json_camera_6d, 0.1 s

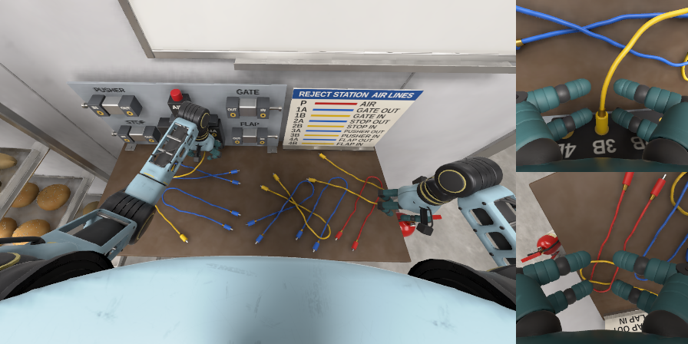R 391 113 556, 0 47 88, -95 -28 15, 20, tips 19 -18 109, 19 18 109, -19 18 109, -19 -18 109. L -202 -64 741, -10 42 90, -99 -7 -8, 20, tips 19 18 109, 19 -18 109, -19 -18 109, -19 19 109. Base. Head 1 62. Camera 675, 0 -47 -88
{"right": {"position": [0.391, 0.113, 0.556], "rotation": [-0.312, 0.838, -0.448, -0.950, -0.276, 0.145], "gripper": 0.020, "thumb": [0.019, -0.018, 0.109], "index": [0.019, 0.018, 0.109], "middle": [-0.019, 0.018, 0.109], "ring": [-0.019, -0.018, 0.109]}, "left": {"position": [-0.202, -0.064, 0.741], "rotation": [-0.031, 0.903, -0.429, -0.994, -0.071, -0.079], "gripper": 0.020, "thumb": [0.019, 0.018, 0.109], "index": [0.019, -0.018, 0.109], "middle": [-0.019, -0.018, 0.109], "ring": [-0.019, 0.019, 0.109]}, "base": [0.000, 0.000, 0.000], "head": [0.022, 1.079]}

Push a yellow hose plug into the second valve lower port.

{"right": {"position": [0.391, 0.113, 0.557], "rotation": [-0.312, 0.839, -0.446, -0.950, -0.276, 0.145], "gripper": 0.020, "thumb": [0.019, -0.018, 0.109], "index": [0.019, 0.018, 0.109], "middle": [-0.019, 0.018, 0.109], "ring": [-0.019, -0.018, 0.109]}, "left": {"position": [-0.201, -0.064, 0.725], "rotation": [-0.029, 0.903, -0.428, -0.995, -0.069, -0.079], "gripper": 0.020, "thumb": [0.019, 0.019, 0.110], "index": [0.019, -0.018, 0.109], "middle": [-0.019, -0.018, 0.109], "ring": [-0.019, 0.018, 0.109]}, "base": [0.000, 0.000, 0.000], "head": [0.022, 1.078]}
